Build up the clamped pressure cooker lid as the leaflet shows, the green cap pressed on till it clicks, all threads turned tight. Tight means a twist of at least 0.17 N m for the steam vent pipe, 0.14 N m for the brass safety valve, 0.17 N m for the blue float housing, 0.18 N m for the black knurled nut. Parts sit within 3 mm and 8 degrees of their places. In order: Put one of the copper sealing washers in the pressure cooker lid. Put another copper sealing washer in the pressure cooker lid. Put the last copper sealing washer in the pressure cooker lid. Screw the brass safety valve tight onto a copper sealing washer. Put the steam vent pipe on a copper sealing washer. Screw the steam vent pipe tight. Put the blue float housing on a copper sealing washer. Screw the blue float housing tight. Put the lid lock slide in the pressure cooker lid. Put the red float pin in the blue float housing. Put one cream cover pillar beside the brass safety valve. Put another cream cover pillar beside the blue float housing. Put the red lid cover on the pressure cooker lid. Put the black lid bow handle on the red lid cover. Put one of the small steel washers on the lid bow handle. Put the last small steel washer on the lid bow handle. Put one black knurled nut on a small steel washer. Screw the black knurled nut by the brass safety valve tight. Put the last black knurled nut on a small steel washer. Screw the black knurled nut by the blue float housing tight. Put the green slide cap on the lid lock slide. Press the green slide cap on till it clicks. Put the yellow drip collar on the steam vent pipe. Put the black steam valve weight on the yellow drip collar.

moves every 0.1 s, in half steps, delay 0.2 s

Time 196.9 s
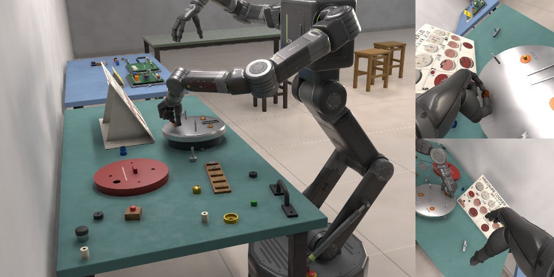C520 R478564740500600500419500441096t515488623i521606624m504606625r487607622l472604602e542546810 L462636660500600500546500411008t518470607i518438608m507456565r490458558l478459552e540581602

L501500498
hold
hold
hold
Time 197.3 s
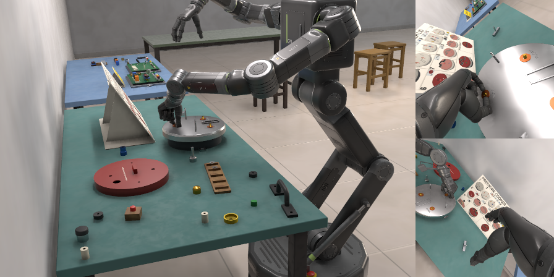C520 R477564740500600500419500441096t515488623i521606624m504606625r487607622l472604602e542546810 L462637660500600500546500411008t518470607i518438608m507456565r490458558l478459552e540582602

L501500498500502500500
L501504498t500499499i501504498
Li500501500
Lt500501500i500499500
Lt500502500
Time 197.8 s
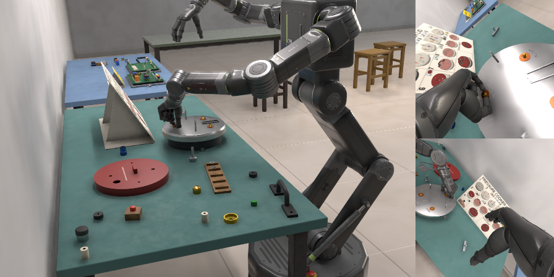C520 R478564740500600500419500441096t515488623i521606624m504606625r487607622l472604602e542546810 L462638660500600500545500411008t518470607i518438608m507456565r490458558l478459552e540582603

Lt500503500i500498500
Lt499504500i499495500m500500502r500501502l500501501
Lt499506501i499492500m500501505r500500502
Lt499504500m500500506r500500502l501503503
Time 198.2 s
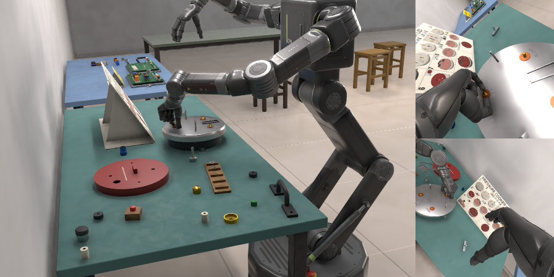C520 R477564740500600500419500441096t515488623i521606624m504606625r487607622l472604602e542546810 L462638660500600500545500411012t518472607i518436608m507456565r490458558l478459552e540582603

Li500495499m500500506r500500502l501502503
L502486497t500500499i500497499m500500504l501501505
L502464497i500500499m500500503r500500502l500499503
L504444488500498500500i500501500r500500502l500499503e496472475
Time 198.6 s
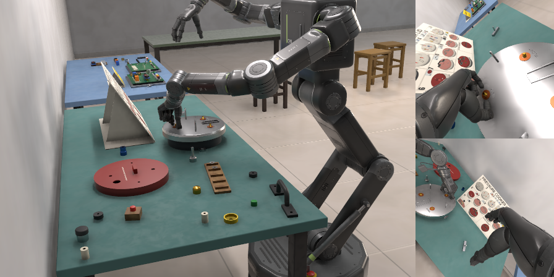C520 R478564740500600500419500441096t515488623i521606624m504606625r487607622l472604602e542546810 L462638660500600500545500411020t517477607i517428608m507456572r490459561l479461556e540582603

L509434472500496500500r500500502l500500502
L514438445500494500500r500500502
L518452423500492500500r500500502
L522470408501492498500i500501500
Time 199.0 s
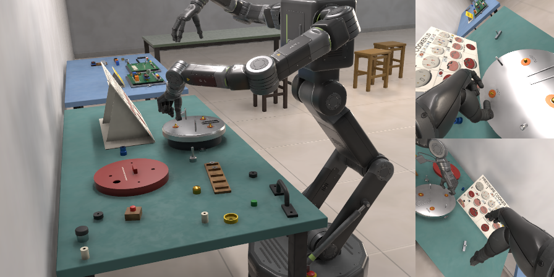C520 R477564740500600500419500441096t515488623i521606624m504606625r487607622l472604602e542547810 L463627656500600500547500412020t517477606i517429607m507456574r490459564l478461559e540578598

L524484402501492498500r500501501
L523498407500492500500r500501501
L521516413500492500500e538502453
L517520435
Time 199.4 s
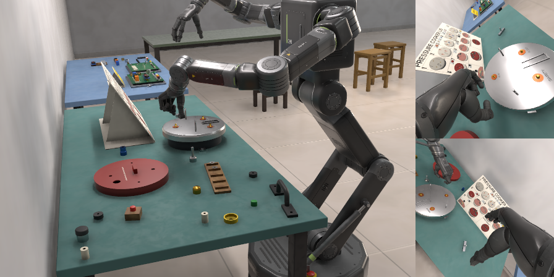C520 R478564740500600500419500441096t515488623i521606624m504606625r487607622l472604602e542547810 L467622638500600500552500415019t517477606i517430607m507456574r490459565l478461560e546576585

L508512466
hold
hold
L503498500
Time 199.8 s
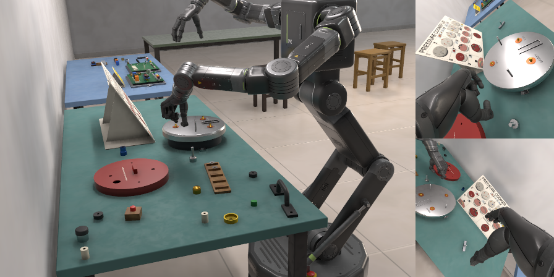C520 R478564740500600500419500441096t515488623i521606624m504606625r487607622l472604602e542546810 L469625627500600500554500416019t517477606i517430607m507456574r490460566l478461560e552576578

hold
Lt501502504i500496507m499500505
Lt501511513i500485515m499496522
L503498500500498500500t500523517i503473516m498473543
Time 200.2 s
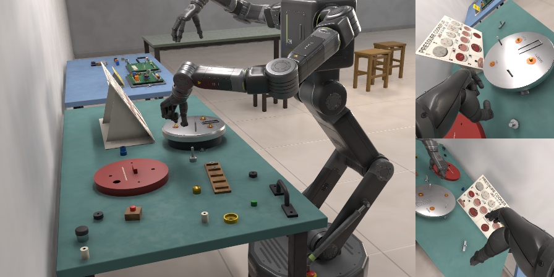C520 R477564740500600500419500441096t515488623i521606624m504606625r487607622l472604602e542546810 L469625627500600500554500416019t517477606i517430608m507456574r490460566l478461560e552576578

Lt499530512i504475509m499448543
Lt500522504i506483501m499446525
Lt498510499i505492499m502468506
Lt498504498m502485499
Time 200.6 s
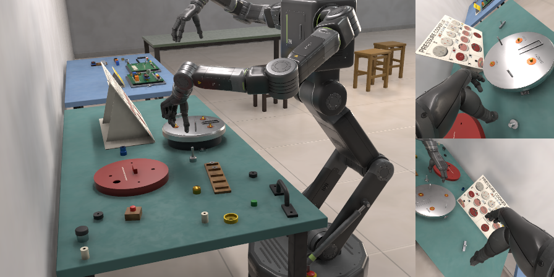C520 R477564740500600500419500441096t515488623i521606624m504606625r487607622l472604602e542546810 L469625627500600500555500417082t517505625i520399625m504418624r490460566l478461560e552576578

Lt498502499
Lm501496500
Lt500501500
hold
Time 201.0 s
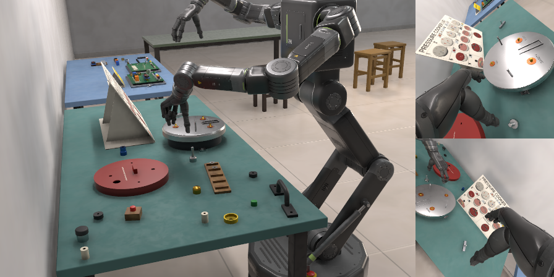C520 R478564740500600500419500441096t515488623i521606624m504606625r487607622l472604602e542546810 L469625627500600500555500417096t515512623i524394624m506394625r490460566l478461560e552576578

hold
L506486475500498500500t500489501i500509501m500506500
L513478450500496500500t500483501i500515501m500511500
L519478419500494500500t500485501i500514501m500512500
L525488401500492500500t500488500i500512500m500512500
L526496386500490500500t500487500i500512500m500512500
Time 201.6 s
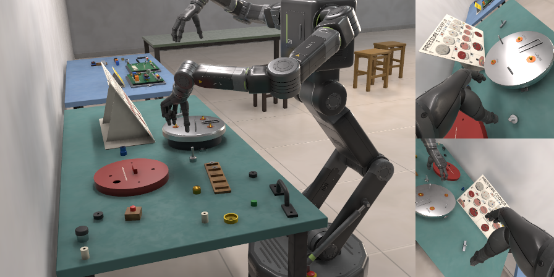C520 R477564740500600500419500441096t515488623i521606624m504606625r487607622l472604602e542546810 L470623623500600500556500417086t515502624i524404625m506400625r490460566l478461560e554575575

L527502385500490500500t500487500i500511500m500512500
L527506385500490500500t500489500i500512500m500512500e542490464
L526510386500490500500t500498500i500505500m500512500e540490470
L526512386500490500500t500498500i500505500m500505500e534492475
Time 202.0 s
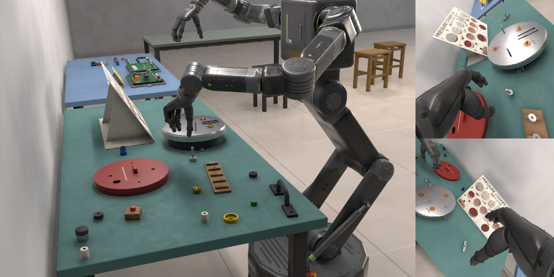C520 R478564740500600500419500441096t515488623i521606624m504606625r487607622l472604602e542546810 L474622601500600500561500421053t515485624i524419625m506415625r490460566l478461560e563574567

L526516386500490500500t500498500m500504500
L527522385500488500500t500501500i500501500m500501500
L526528389500490500500t500496499i499503499m500504499r500500499l501500499
L524538395500490500500t500498500i500501500m500501500r500500501l501500500
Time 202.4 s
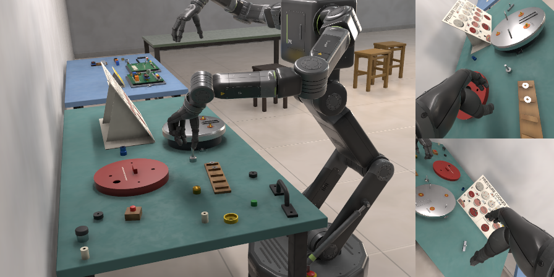C520 R478564740500600500419500441096t515488623i521606624m504606625r487607622l472604602e542547810 L479625579500600500567500425040t515481624i524427626m506425625r490460566l478461560e570573562

L522546408500492500500t500497500i500502500m500501500r501500500
L517552435500494500500t500494499i500503499m500503499r500500497l500499498
L511552458498494499500t500501500i500499500m500499500r499500500l500499500
L504536481t500502500m500499500r500500501l500500501
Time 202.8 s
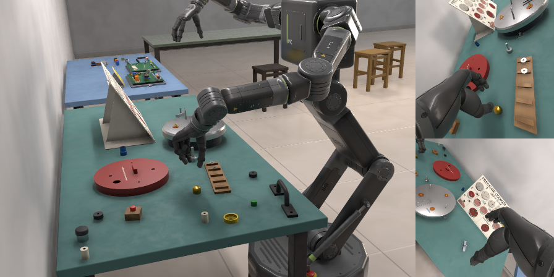C520 R478564740500600500419500441096t515488623i521606624m504606625r487607622l472604602e542547810 L484632557500600501572501430035t515478624i524429625m506428625r490460566l479461560e571574562

Lm500498501r500500502
L500498500499500502500
hold
hold
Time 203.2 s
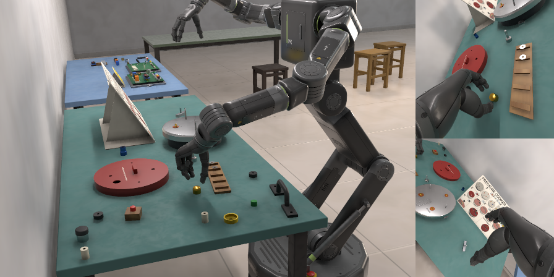C520 R478564740500600500419500441096t515488623i521606624m504606625r487607622l472604602e542547810 L485640552500600501573500432036t515478624i524428625m506428625r490460566l479461560e568576565

L502512501
L500528503
L500538503
L499534502
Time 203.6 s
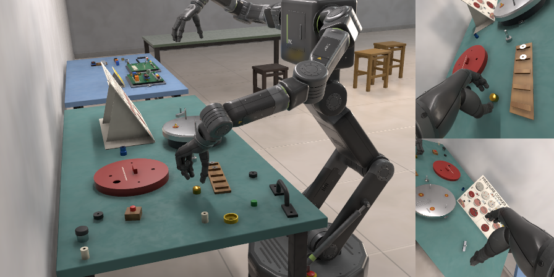C520 R478564740500600500419500441096t515488623i521606624m504606625r487607622l472604602e542547810 L485641552500600500573500432036t515479624i524428625m506427625r490460566l479461560e568577565

L502528501
L502520501
L503512500
hold
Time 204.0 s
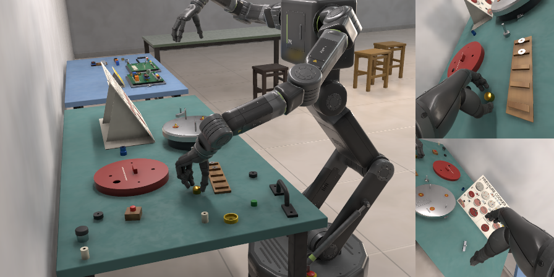C520 R478564740500600500419500441096t515488623i521606624m504606625r487607622l472604602e542547810 L485648552500600500573500432036t515479624i524428625m506427625r490460566l479461560e565579568

hold
Lt500498500i500503500m500503500
Lt500495500i500505500m500505500
Li500505500m500505500
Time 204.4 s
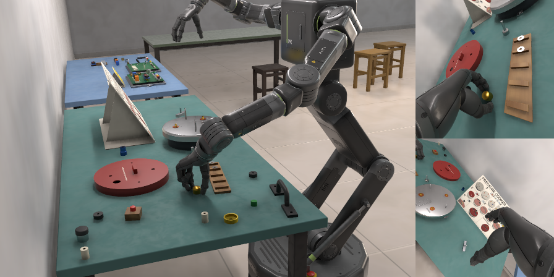C520 R478564740500600500419500441096t515488623i521606624m504606625r487607622l472604602e542547810 L485650552500600500573500432036t515479624i524428625m506427625r490460566l479461560e565580569

Lt500496500i500505500m500505500
Lt500497500i500505500m500505500
Lt500497500i500505500m500505500
Lt500497500i500505500m500505500
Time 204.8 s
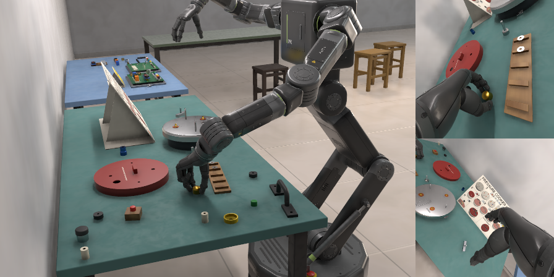C520 R478564740500600500419500441096t515488623i521606624m504606625r487607622l472604602e542547810 L485650552500600500573500432024t515473624i524435625m506434625r490460566l479461560e565580569

Lt500496500i500505500m500506500
Lt500498499i500501499m500501499
Lt500493498i499502499m500502498r500500498l500500498
Lt501489497i499504498m500504497r500500497
Lr500500497l501500497
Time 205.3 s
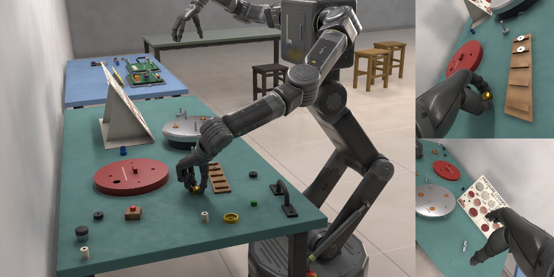C520 R478564740500600500419500441096t515488623i521606624m504606625r487607622l472604602e542547810 L485649552500600500573500432019t515473625i524439626m506438626r490460566l479461560e565580569

Lt501490498i499506499m499506498r500500497
Li499505499r500500497l501499497
Lr500500497
Lr500500497l500500498
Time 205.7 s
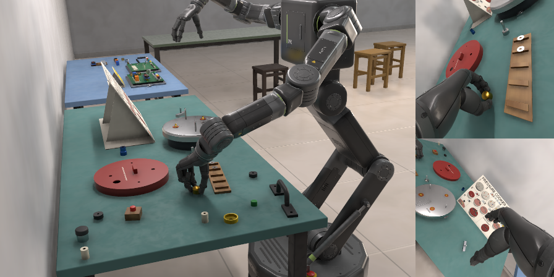C520 R478564740500600500419500441096t515488623i521606624m504606625r487607622l472604602e542547810 L485650552500600500573500432018t515471624i524439625m506438625r490460563l479461557e565580569

Lt501489497r500499497l500500498
hold
L502486501r500499498l500499498
L503464502
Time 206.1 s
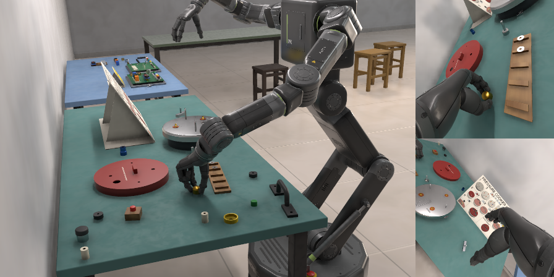C520 R478564740500600500419500441096t515488623i521606624m504606625r487607622l472604602e542547810 L485650552500600500573500432017t515471624i524439626m506438625r490460559l479460554e565580569

L510446513e545482464
L523438532t500490497r499499499l500499499e566478452
L536438555
L542442577
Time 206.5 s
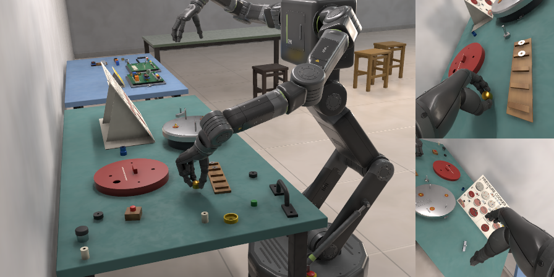C520 R477564740500600500419500441096t515488623i521606624m504606625r487607622l472604602e542547810 L485644553500600500573500432017t515471624i524439626m506438625r490459557l478459552e569578565

L545448597
L541456609
L536464612
L529468614
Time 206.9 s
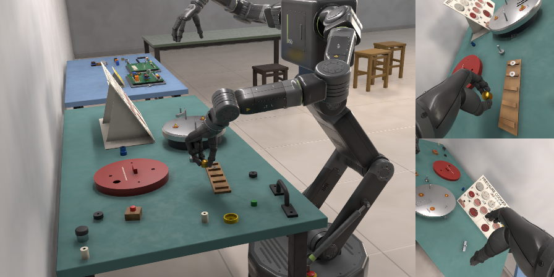C520 R478564740500600500419500441096t515488623i521606624m504606625r487607622l472604602e542546810 L493633567500600500574500432017t515471624i524439626m506438625r490458556l478458551e585574556

L526474615
L520478616
L518480616e481502506
L512480620e469506511
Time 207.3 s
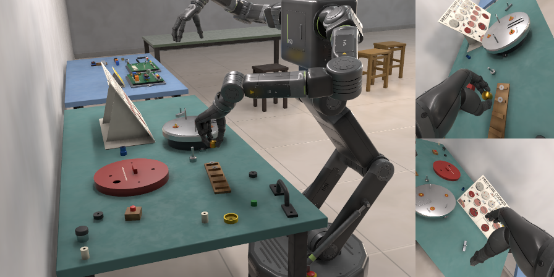C520 R478564740500600500419500441096t515488623i521606624m504606625r487607622l472604602e542546810 L499626590500600500573500432017t515471624i524439626m506438625r490458556l478458551e590573554

L508484619e458514519
L502486620e448522526
L498492619
L492494620
